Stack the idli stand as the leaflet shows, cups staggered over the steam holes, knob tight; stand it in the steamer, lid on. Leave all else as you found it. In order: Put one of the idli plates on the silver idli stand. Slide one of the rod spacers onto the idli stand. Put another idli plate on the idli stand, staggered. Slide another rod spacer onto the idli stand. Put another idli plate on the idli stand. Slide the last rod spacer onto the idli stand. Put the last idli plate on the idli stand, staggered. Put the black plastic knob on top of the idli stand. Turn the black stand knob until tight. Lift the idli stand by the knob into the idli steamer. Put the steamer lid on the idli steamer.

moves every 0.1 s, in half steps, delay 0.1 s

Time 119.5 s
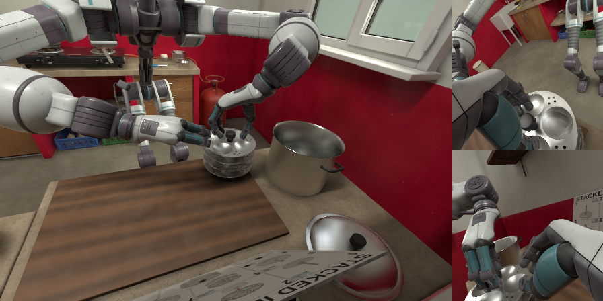C535 R490577370567554551572469438014t521541653i534575655m509575655e323543380 L512581390501600501600499492049t521477653i534408655m509408655e568512486

L502498501496396502500e535464595
L501498503496408502500
L499494502496424502500e515452558
L497498501496434502500
L500498500496436502500e498442527
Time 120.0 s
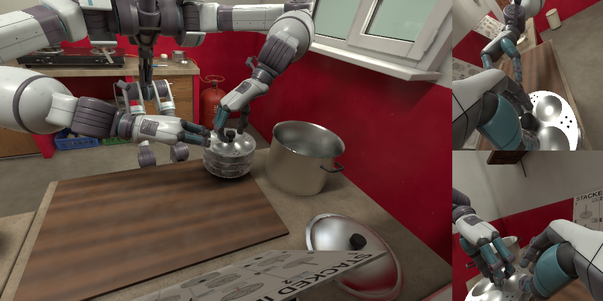C535 R490577370567554551572469438014t521541653i534575655m509575655e323544380 L512581391501600501575499566048t521477653i534408655m509408655e576504506

L497500501497438501500
L499498502497442501500
L496498502498446499500e494466506
L499500502500446500500
L498500499500442500500
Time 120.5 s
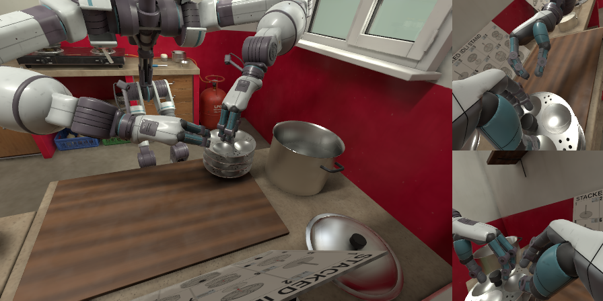C535 R490577370567554551572469438014t521541653i534575655m509575655e323544380 L512581391500600500533500594048t521477653i534408655m509408655e575491510

L500500500498436499500
L498500499498434499500e493498477
L498500499498428499500
L499498497501416498500e481496442
L498500499501404498500e469494419
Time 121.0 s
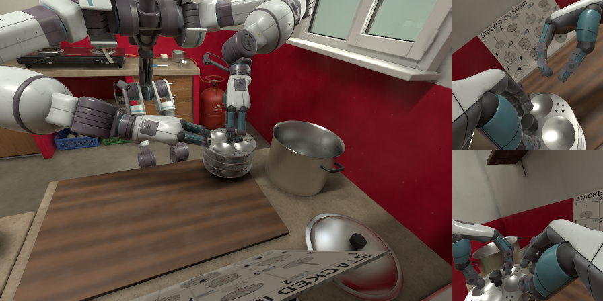C535 R490577370567554551572469438014t521541653i534575655m509575655e323544380 L512581391499600500476500597048t521477653i534408655m509408655e573490506

L498500496501394498500e457486400
L497502498501386498500
L498500496502382497500e439500380
L499500497504386498500e436504388
L498500499505424496500
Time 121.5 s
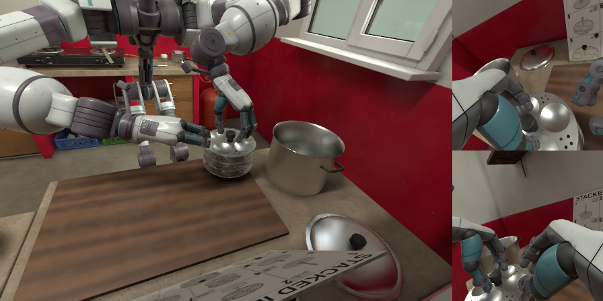C535 R490577370567554551572469438014t521541653i534575655m509575655e323544380 L512581390498600498407499537048t521477653i534408655m509408655e564490484

L500500500505466496500
hold
L501498503501500498500
L499500502
L498500499500502500500t500497500i500504500m500503500
